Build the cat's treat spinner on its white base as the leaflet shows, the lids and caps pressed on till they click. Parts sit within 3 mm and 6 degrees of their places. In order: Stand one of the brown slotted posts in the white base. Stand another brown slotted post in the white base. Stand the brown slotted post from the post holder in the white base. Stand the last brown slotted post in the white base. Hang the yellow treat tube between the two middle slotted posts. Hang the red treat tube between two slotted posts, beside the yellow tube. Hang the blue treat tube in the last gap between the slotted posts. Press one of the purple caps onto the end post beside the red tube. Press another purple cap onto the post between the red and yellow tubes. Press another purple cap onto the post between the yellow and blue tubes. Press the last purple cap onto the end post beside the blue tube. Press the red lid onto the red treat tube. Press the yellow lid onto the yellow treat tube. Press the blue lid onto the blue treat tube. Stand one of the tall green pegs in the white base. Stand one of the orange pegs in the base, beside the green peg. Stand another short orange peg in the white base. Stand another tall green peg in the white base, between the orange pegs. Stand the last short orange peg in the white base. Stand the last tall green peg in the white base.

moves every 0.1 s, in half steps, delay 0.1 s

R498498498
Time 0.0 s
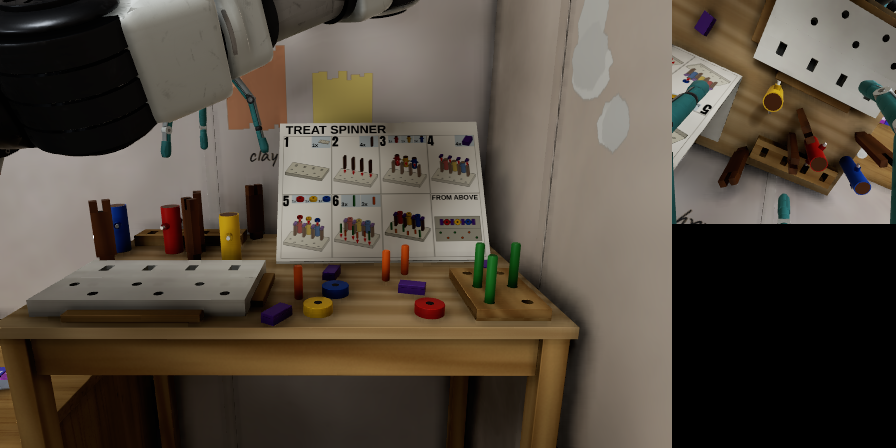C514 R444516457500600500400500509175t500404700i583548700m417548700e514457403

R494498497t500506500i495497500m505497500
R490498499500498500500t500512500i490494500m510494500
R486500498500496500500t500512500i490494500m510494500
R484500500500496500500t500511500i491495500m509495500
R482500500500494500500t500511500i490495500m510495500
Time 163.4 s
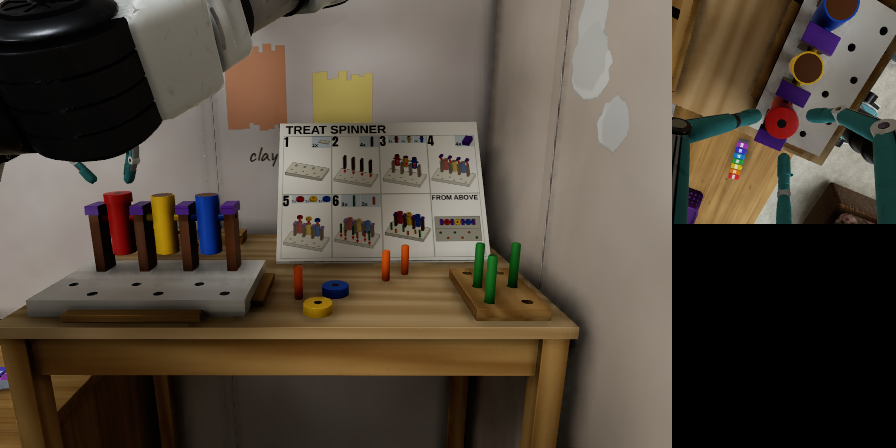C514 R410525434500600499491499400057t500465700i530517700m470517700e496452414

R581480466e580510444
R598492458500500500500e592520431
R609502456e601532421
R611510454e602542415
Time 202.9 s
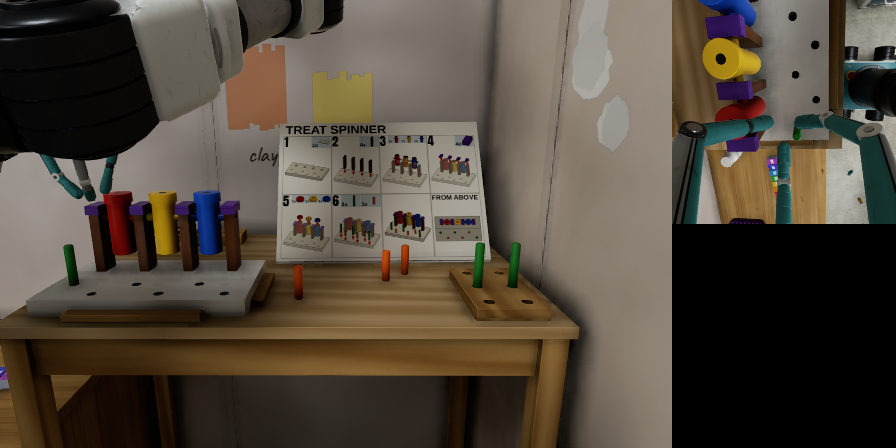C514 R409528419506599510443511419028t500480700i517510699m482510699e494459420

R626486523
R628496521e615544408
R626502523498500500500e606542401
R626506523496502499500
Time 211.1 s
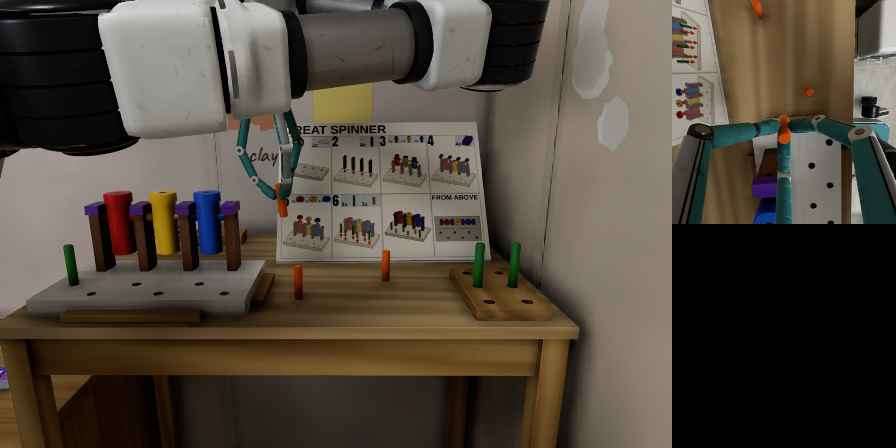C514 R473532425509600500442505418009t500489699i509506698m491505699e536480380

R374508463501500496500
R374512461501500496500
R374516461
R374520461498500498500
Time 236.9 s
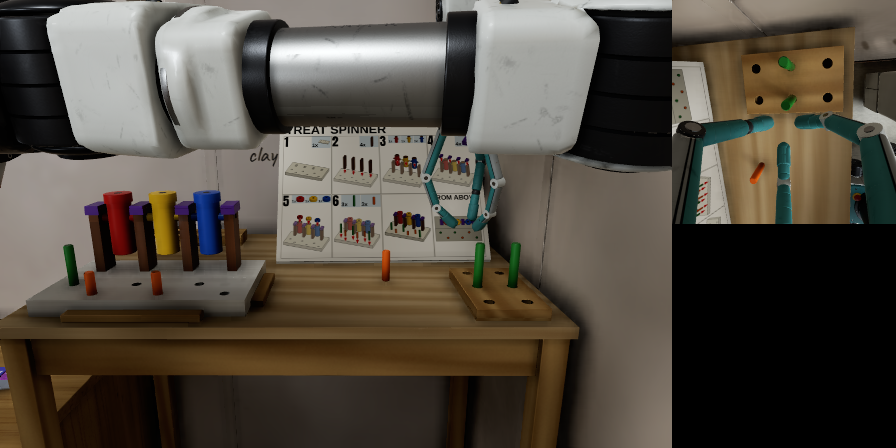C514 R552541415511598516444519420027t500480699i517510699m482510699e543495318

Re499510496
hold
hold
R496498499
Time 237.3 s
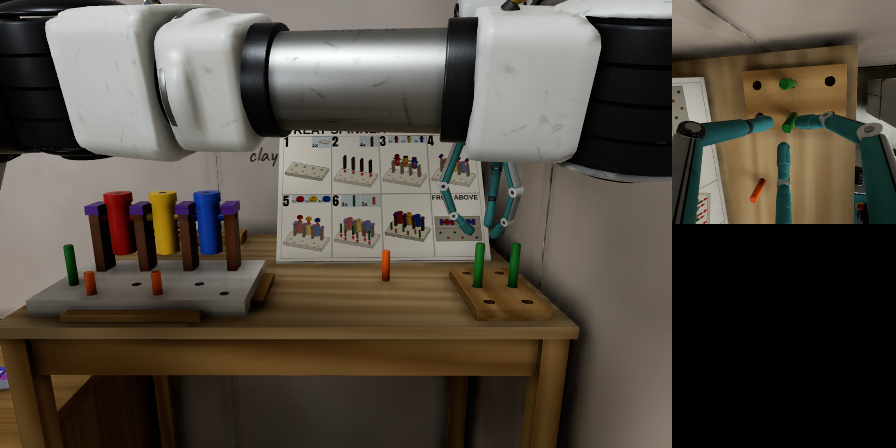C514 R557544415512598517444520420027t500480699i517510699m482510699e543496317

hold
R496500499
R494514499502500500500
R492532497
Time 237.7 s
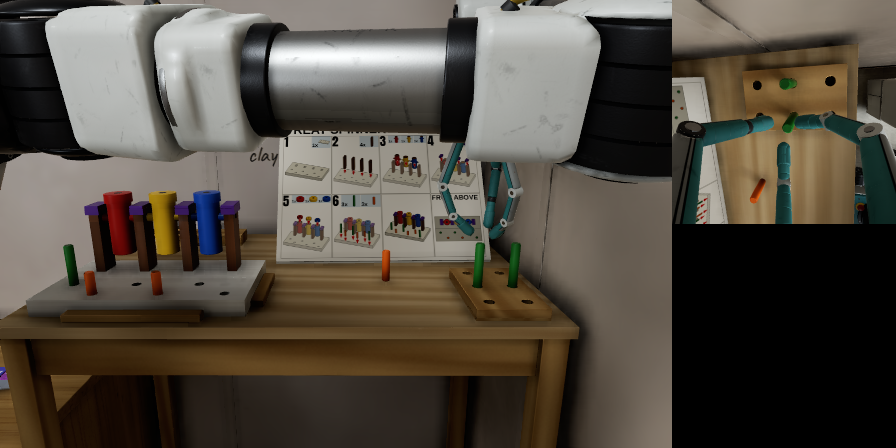C514 R557545415512598517444521420027t500480699i517510699m482510699e542496317

R494542497
R496542497
R496532497
R496520497
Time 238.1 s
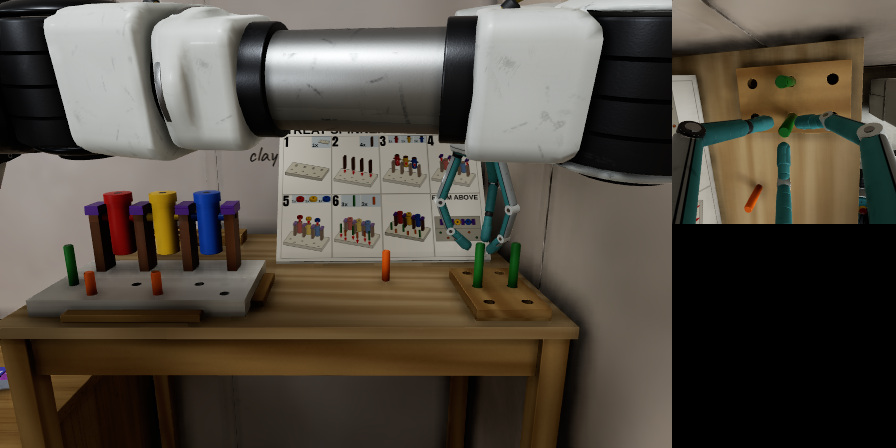C514 R556551415512598517444521420027t500480699i517510699m482510699e542497315

R496510497
hold
hold
hold
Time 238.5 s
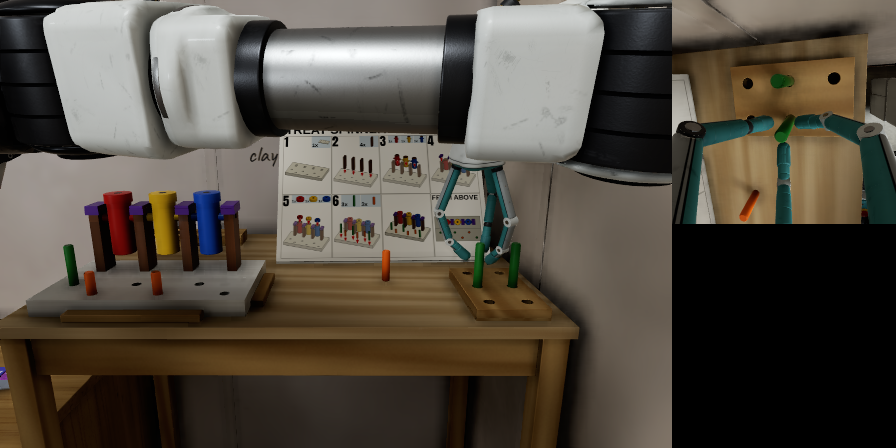C514 R556554415512598517444521420027t500480699i517510699m482510699e542497314

Rt500501500i498499500m502499500
R498496500t500507500i494496500m507497500
Rt500500501i499499500m501500500
Rt500504499i494496498m506497498
Rt500501500i499499500m501499500
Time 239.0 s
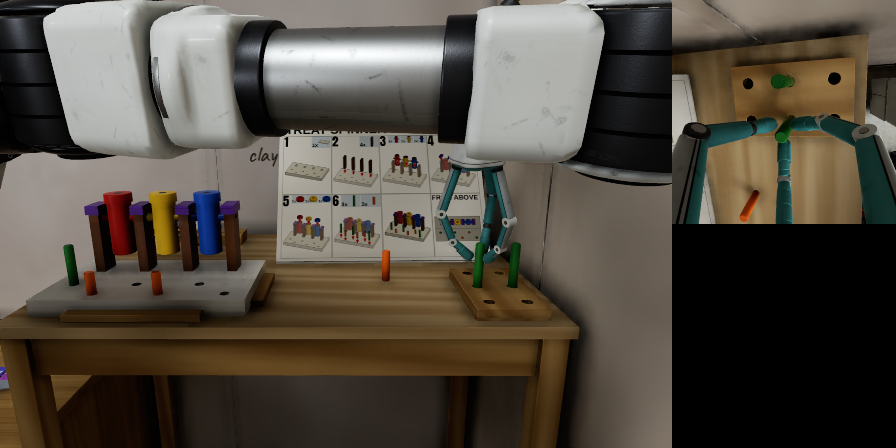C514 R556554415512598517444521420020t500483699i514508699m486508699e542497314

Rt500504500i497498501m503498501
Ri498499501
Rt500504501i497498501m503498501
Rt500502500i497498499m503498499
Rt500505498i492496497m508495497
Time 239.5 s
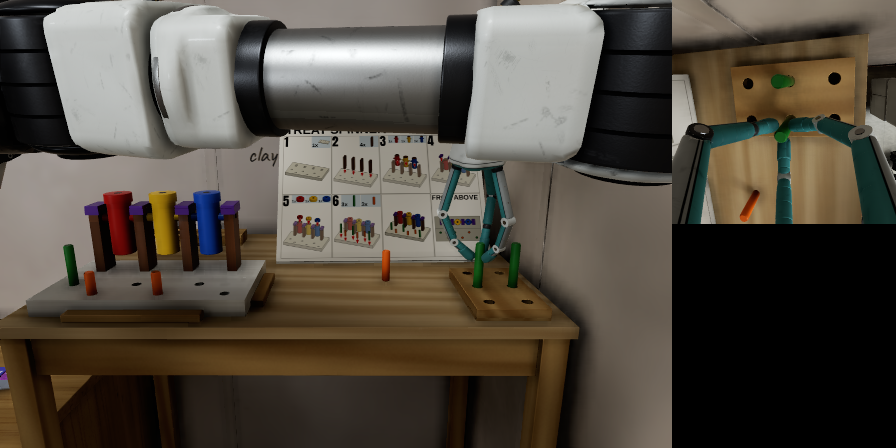C514 R556554415512598517444521420012t500487700i511506700m489506700e542497314

Rt500509496i487493494m513493494
Rt500510496i487493494m513493494
hold
hold
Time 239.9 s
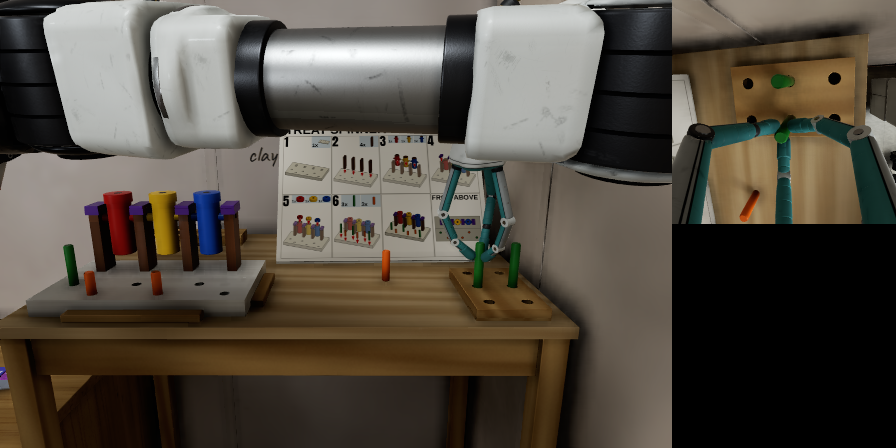C514 R556554415512598517444521420009t500489699i509505699m490506699e542497314

R498488498
R498478498t500508497
R496466497
R494460499
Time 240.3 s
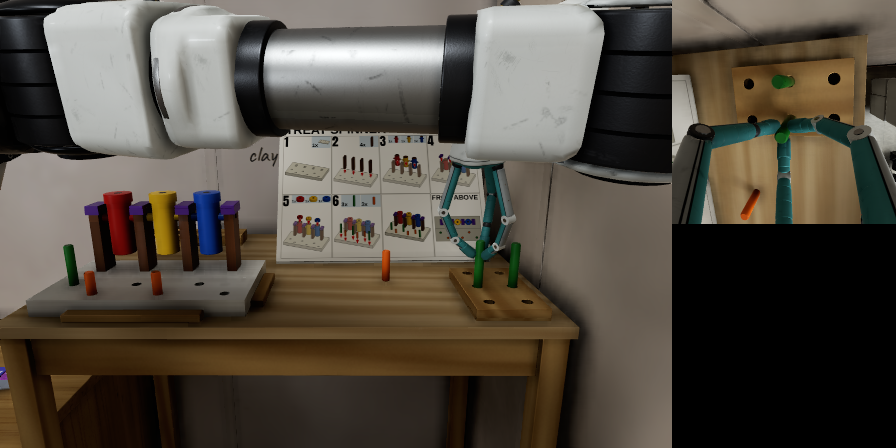C514 R556552415512598517444521420009t500489699i509505699m490506699e542496315

R480460499500502500500
R462464499
R442470498500504502500
R428476499499504504500
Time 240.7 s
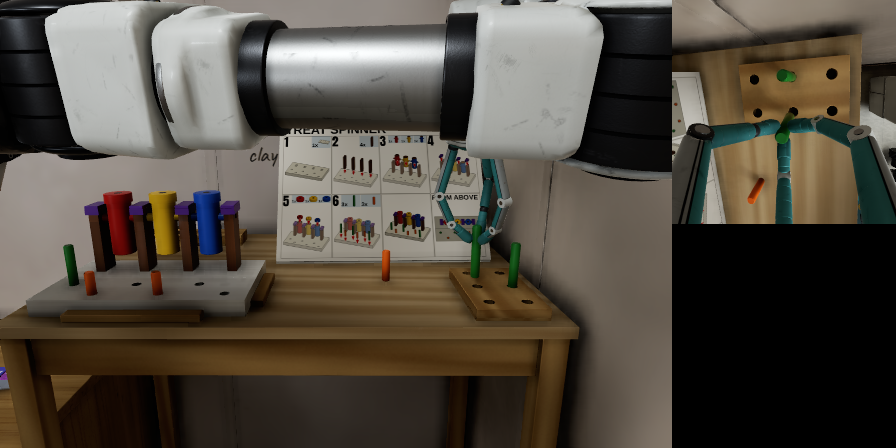C514 R554547415512598517443521420009t500489698i509505699m490506699e542496316

R415482499499506504500e504504515
R405484500499506506500
R395486500499506506500
R387486499497506506500
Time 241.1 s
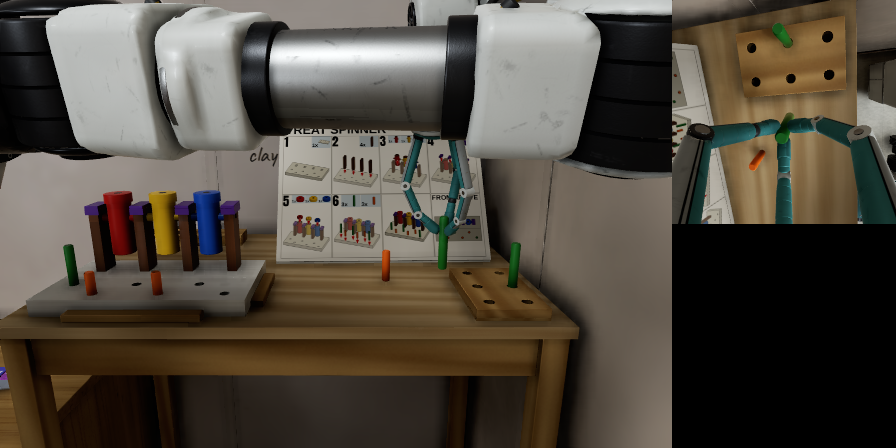C514 R537543415510598517440519423009t500489698i509505699m490506699e543496319

R377488498497506506500
R371488499497506506500
R369490499499506508500
R369490499499506508500
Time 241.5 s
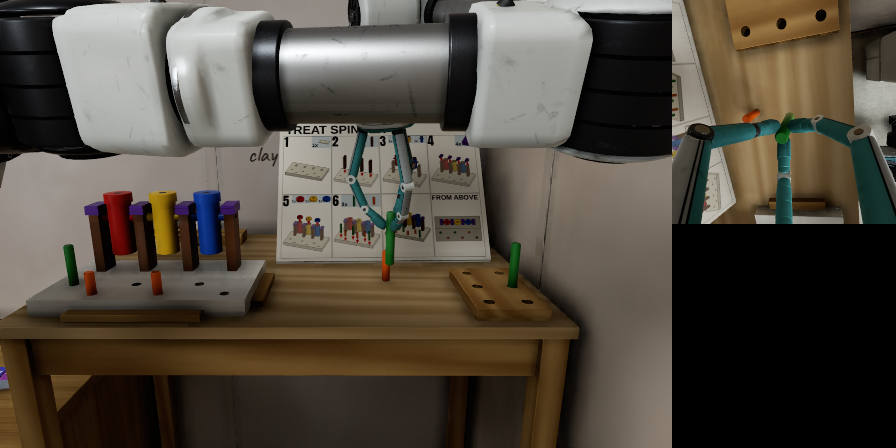C514 R519542415508598515437517424009t500489698i509505699m490506699e544494325

R369492499499508508500
R369494499499508506500
R367494499497508508500
R367496499497506508500e497478602
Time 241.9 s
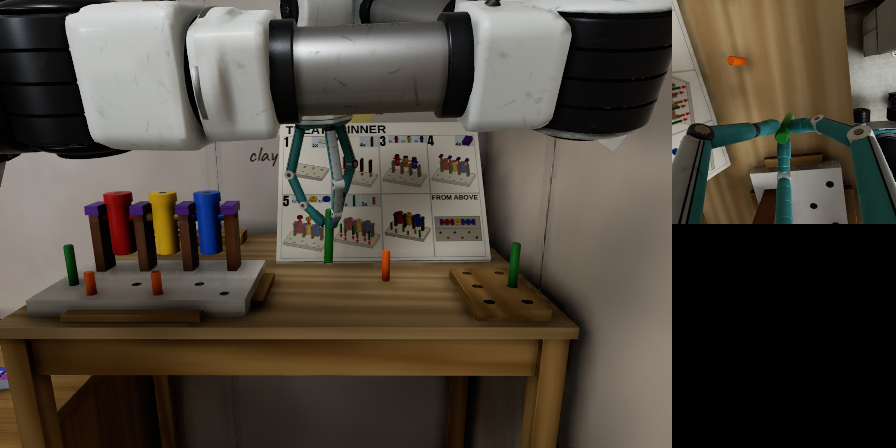C514 R492541416505599515432514428009t500489698i509505699m490506699e546490344

R367496499497506508500e490474610
R369496499499506506500e481470614
R369498499499508506500e470468621
R369498499499508506500
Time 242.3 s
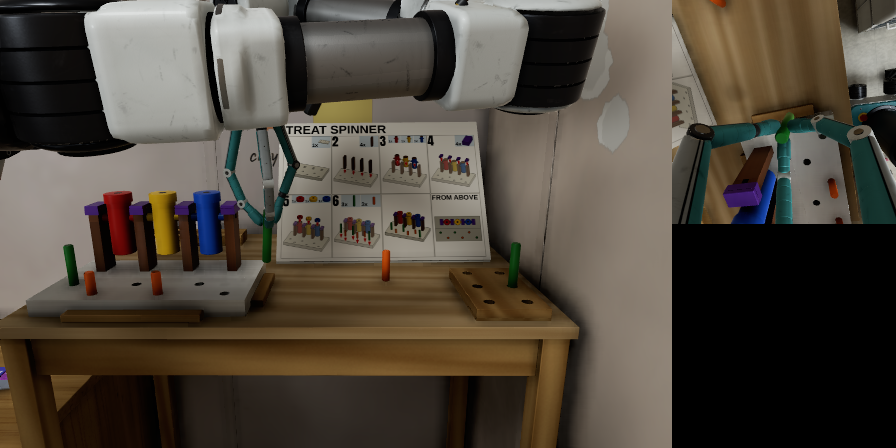C514 R469540415502599513429511430009t500489698i509505699m490506699e542484367

R367500499497508508500
R369502497497508508500
R373504499497506508500
R381506498499506506500e425478607
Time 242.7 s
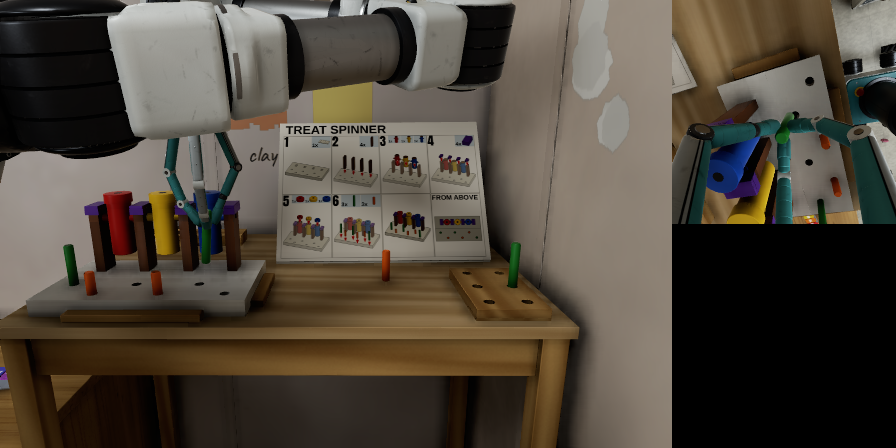C514 R445541416499599512425507434009t500489698i509505699m490506699e529479393

R395508498499506506500e434484586
R414512497e443490567
R440516498499504504500e464500542
R464520497499502504500
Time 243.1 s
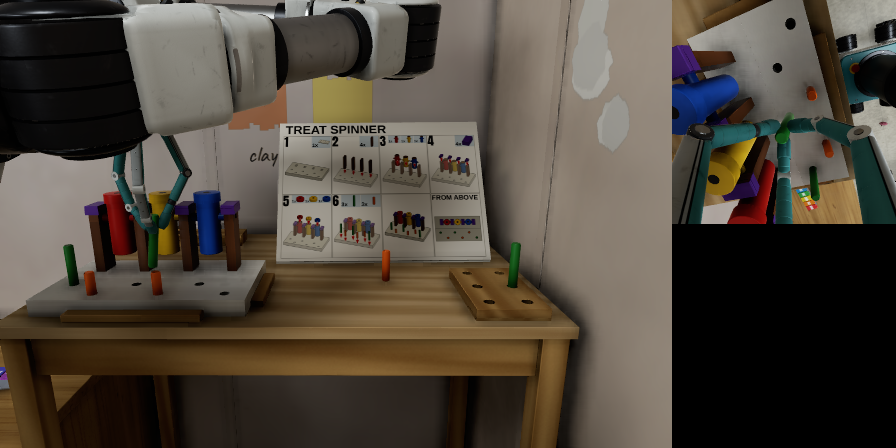C514 R427543416497599511423505437009t500489698i509505699m490506699e516476408

R482516498
hold
hold
hold
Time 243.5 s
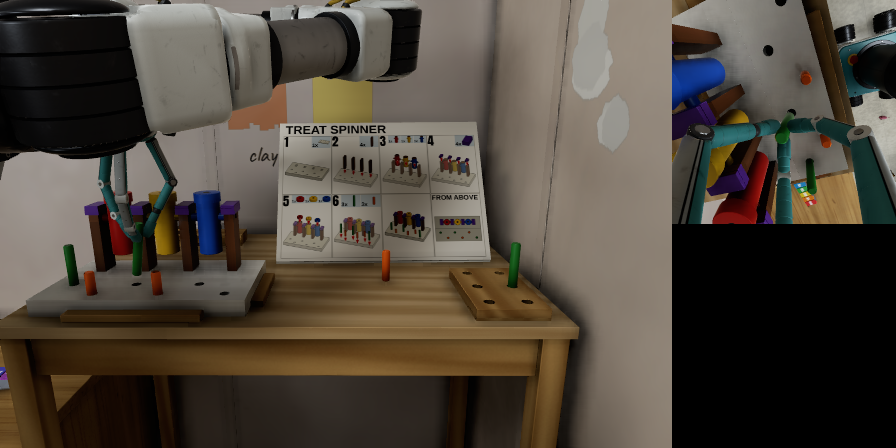C514 R424546416496599511422504437009t500489698i509505699m490506699e515477410

hold
R498500498i487494495
R496504497
R496508497500500502500
R496512497
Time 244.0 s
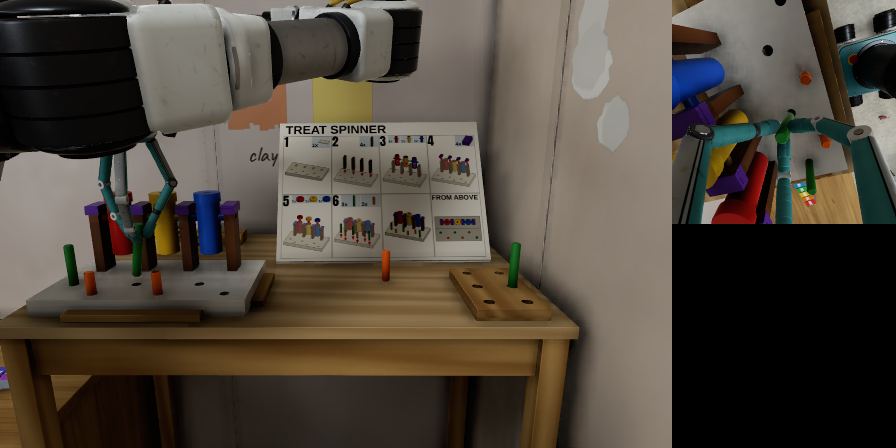C514 R424546416496599511422503437009t500489698i509505699m490506699e515477410

R498512498502500502500
R498510498
R498508498
R500506498
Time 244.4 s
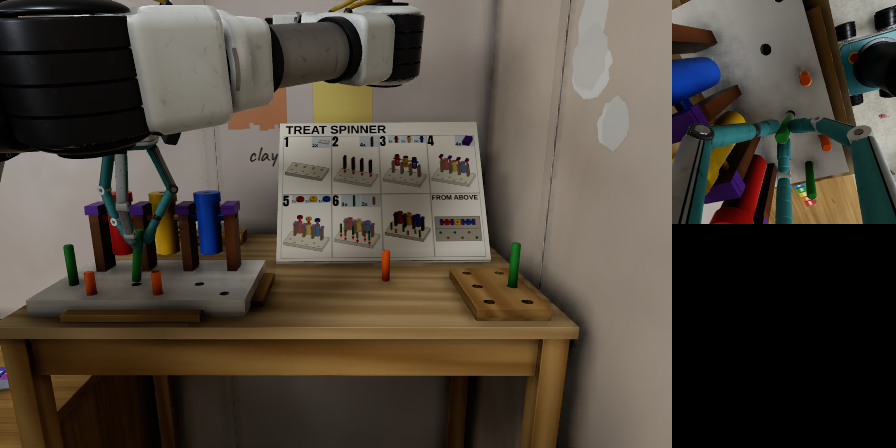C514 R424548415494599511422503437009t500489698i509505699m490506699e516479409

hold
R494500497499500492500
R488498498500500484500
R480498499501500480500
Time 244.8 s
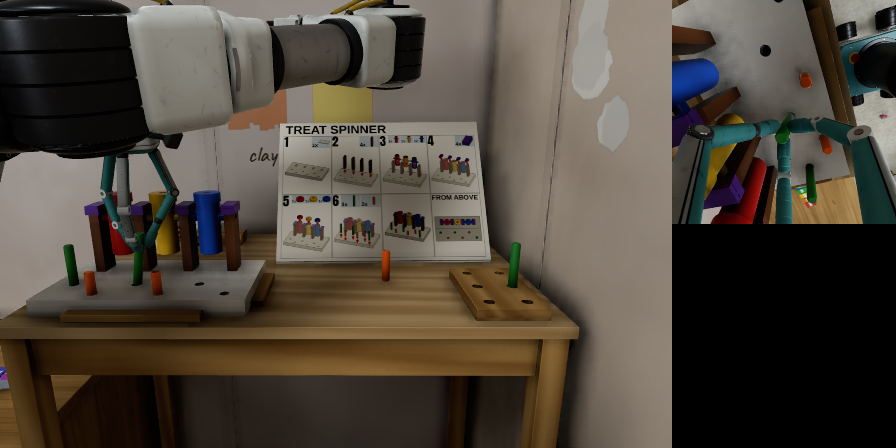C514 R424549415495599511422503437009t500489698i509505699m490506699e516479410

R478500499501500480500
R480504497498500482500
R484506498500500484500
R490508499
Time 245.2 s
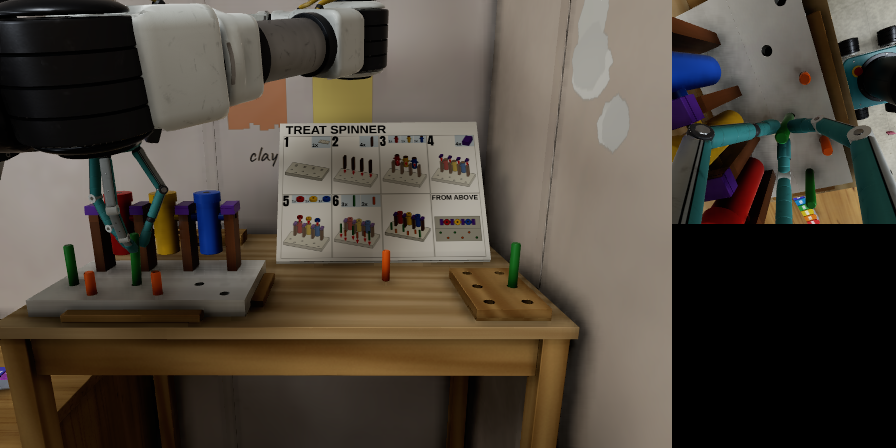C514 R422550415507599511423512437009t500489698i509505699m490506699e504475418

R494510497501500496500
R498512498
R498512498
R498512498
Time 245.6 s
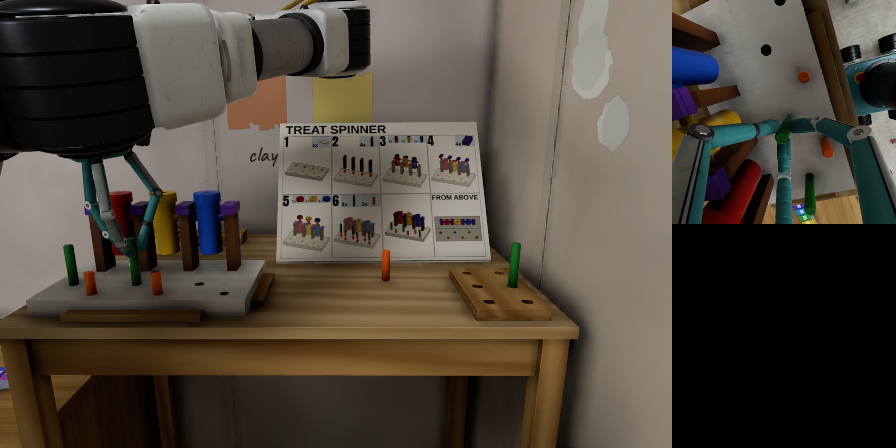C514 R421552415511599511424516437009t500489698i509505699m490506699e500475421

R496512497
R496510497
hold
R498502498
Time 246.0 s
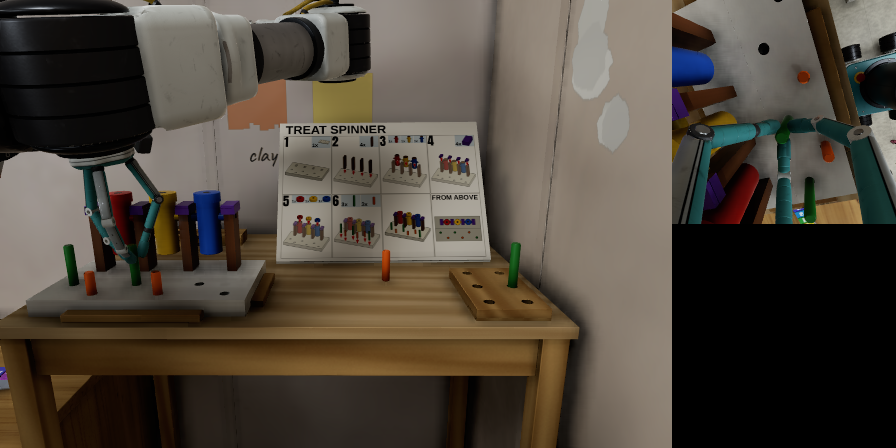C514 R421554415511599511424516437009t500489698i509505699m490506699e500477422

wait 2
R498498500t500505498i491496496m509496497
R498496500t500502499i497499499m503499499
R498494500t500499500i501500500m499500500
R498492498t500499500i501501500m499500500
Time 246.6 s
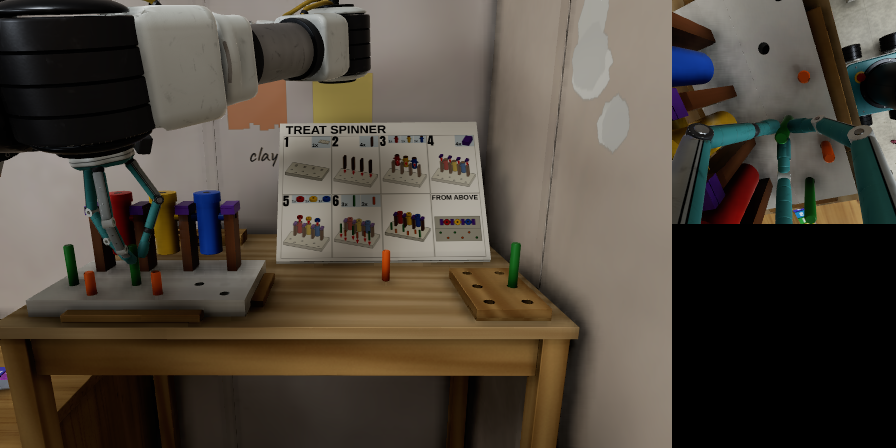C514 R421554415511599511424515437010t500488698i509505699m490506699e500477422

R498490498t500498500i501501500m498501500
R498488498t500498500i502501500m498501500
R498480498t500494500i506503500m495503500
R496470497t500495501
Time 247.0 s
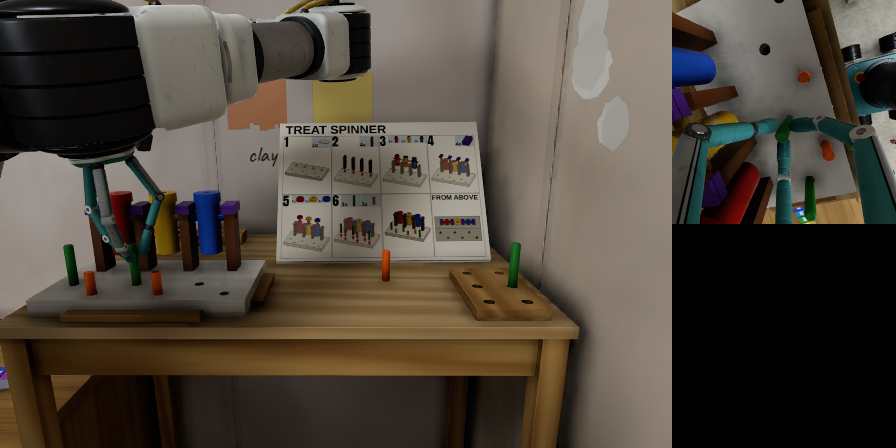C514 R421553415511599511424516437016t500486698i512507699m487507699e500476421

R496458497t500496501i505503500
R496454497t500498501
R498466498m499501500
hold
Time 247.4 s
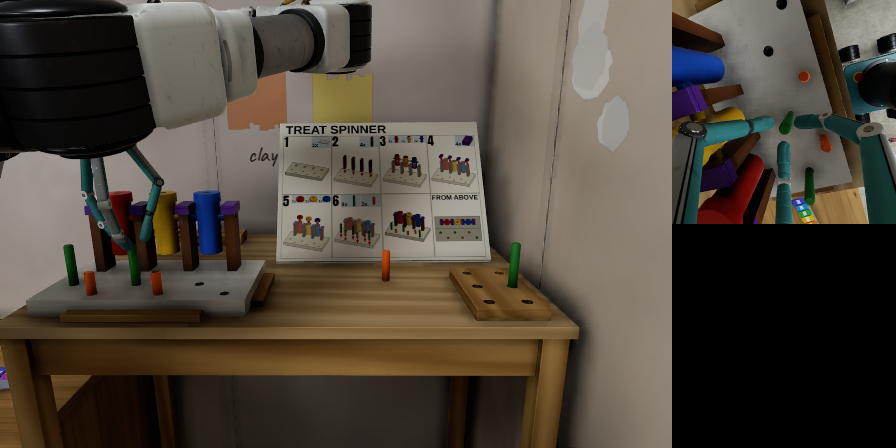C514 R421547415511599511424515437027t500481699i517510699m483509699e500473420

R498494498
hold
hold
R500482498
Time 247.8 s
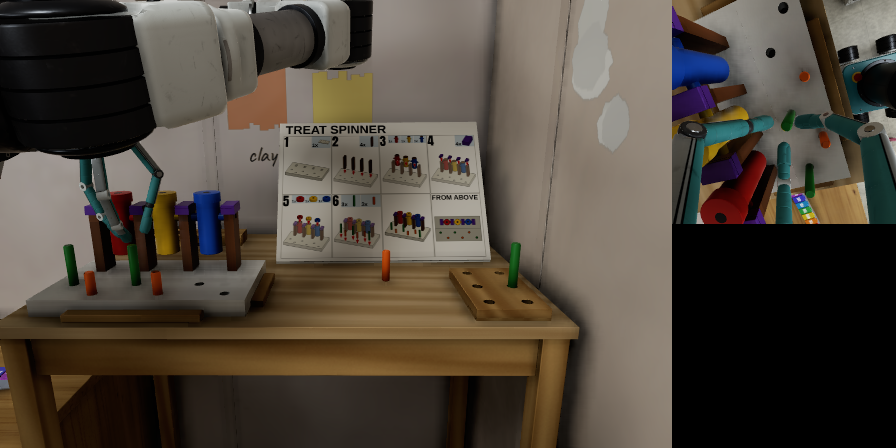C514 R421545415511599511424515437028t500480700i518510699m482510699e500472420

R508464501500502502500
R526444503500504502500e543480461
R548436506498506502500e564480446
R577440512498508502500
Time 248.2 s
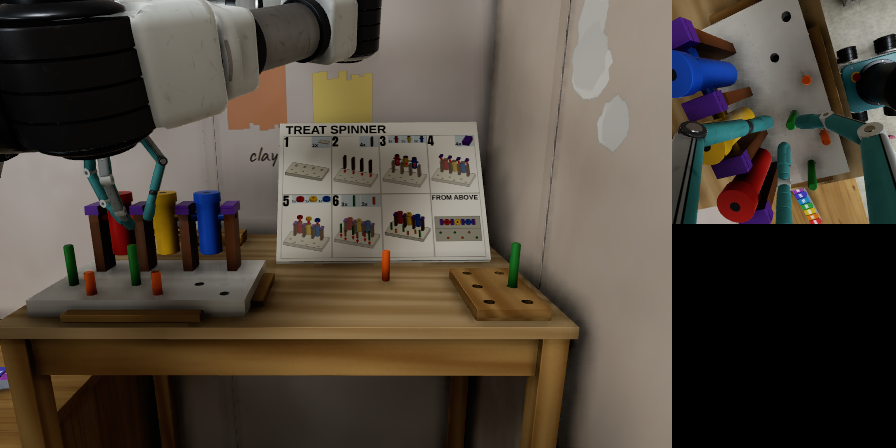C514 R426537416510599510423514438028t500480700i518510699m482510699e506468415

R600450519497508504500
R618466520497508504500
R624478522497508504500
R626488521497508504500
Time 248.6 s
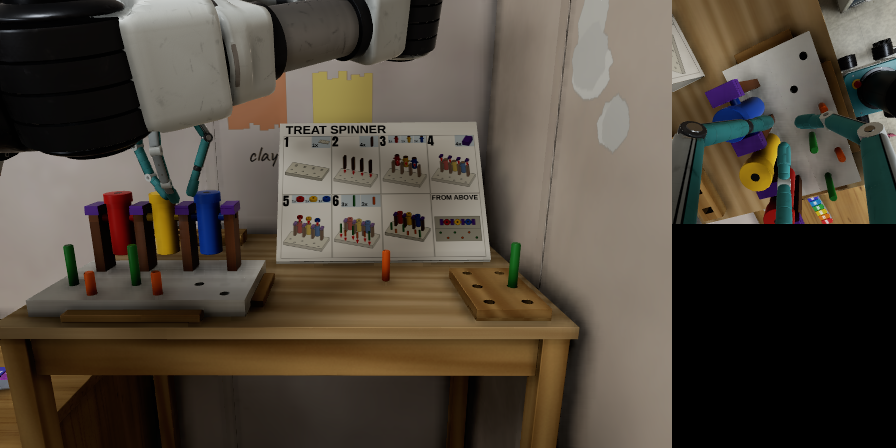C514 R442530419508599508420511442028t500480700i518510699m482510699e520471402

R626496523498508502500
R626502523498508502500
R626508523498508502500
R626514523498510502500e549536391
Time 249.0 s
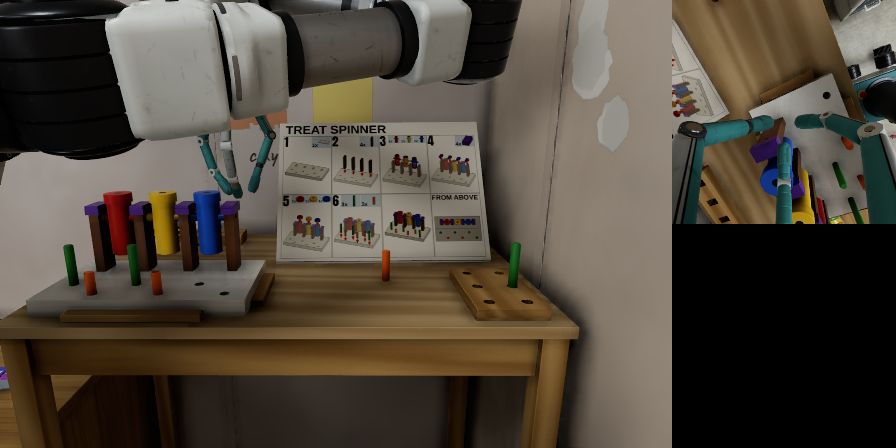C514 R466530424505600506417508445028t500480700i518510699m482510699e536479382

R626518523498510502500e538530398
R626522523498508502500
R624526522498508502500
R622532522498508502500
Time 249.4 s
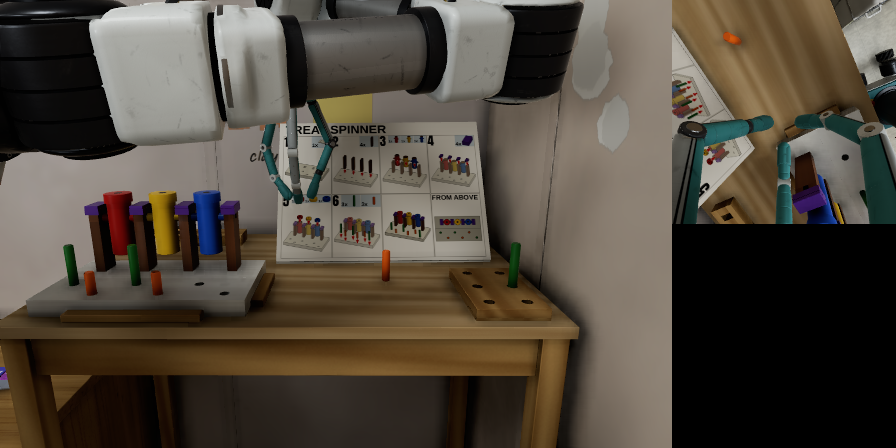C514 R491534429503600503413504450028t500480700i518510699m482510699e543486360

R620538520498510502500
R614544519498508502500
R605548518498508502500
R585552515498506502500
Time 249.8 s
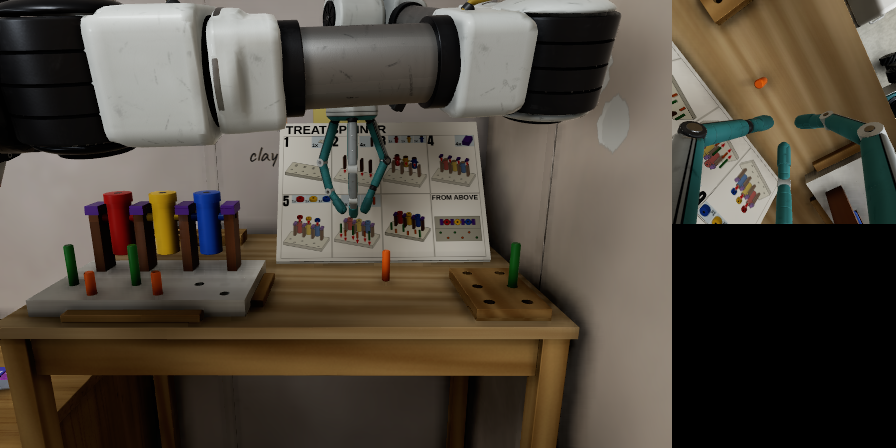C514 R513542432501600501411501455028t500480700i518510699m482510699e545490352

R565550513500506500500
R540546505500504500500
R520536501
R504522499
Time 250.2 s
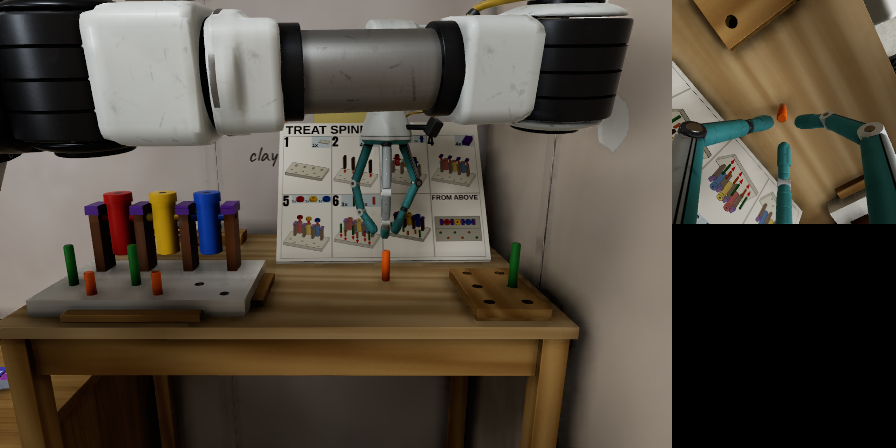C514 R522550434500600500410500457028t500480700i518510699m482510699e545491349

hold
R496500499
hold
R498498500500502500500
hold
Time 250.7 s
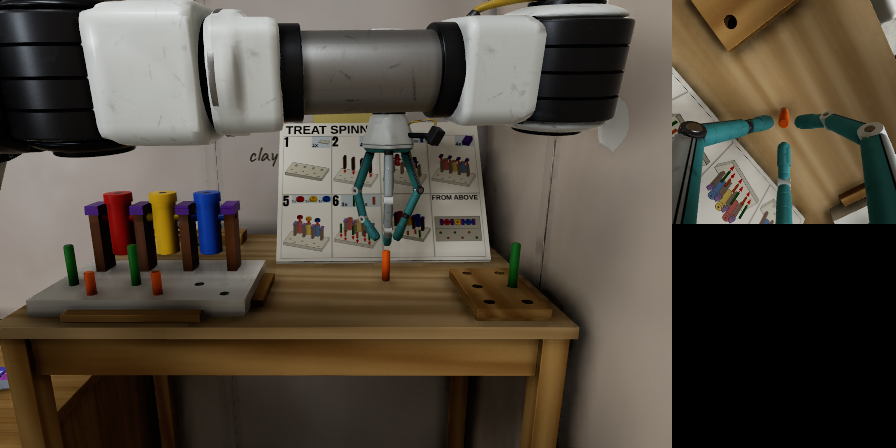C514 R522553434500600500409500457028t500480700i518510699m482510699e545492349

hold
R498514498
R498532498
R500542498
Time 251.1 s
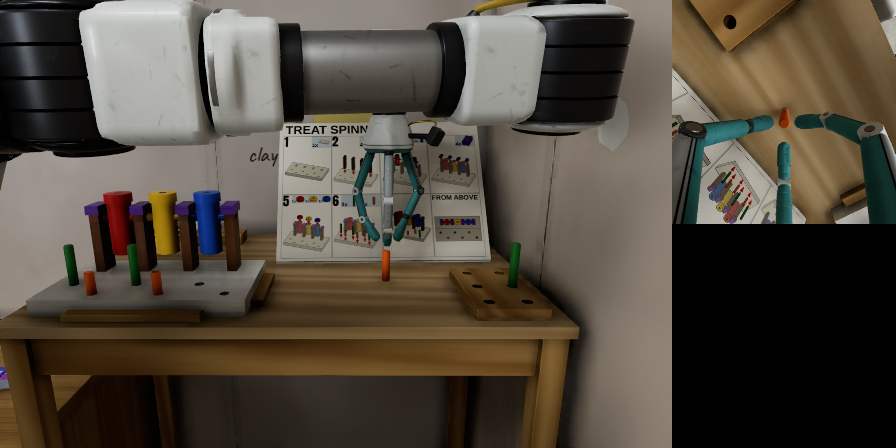C514 R522554434500600500409500458028t500480700i518510699m482510699e545492348

R500540498
R498532498
R498522498
hold
